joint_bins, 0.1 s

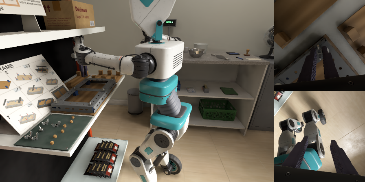R joints 100 81 -73 131 -52 111 -91, 231 -294 107, -26 14 -96, -49 -87 0, 56. L joints 96 14 -80 55 89 -103 31, 587 125 76, -1 0 -100, -16 -99 0, 15. Torso joints 314. Base. Camera -322 892 435, 47 -79 -40, -86 -51 -1

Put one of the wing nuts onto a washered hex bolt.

128 128 128 128 128 128 128 112 128 124 128 121 127 128 127 0 128 128 128 128
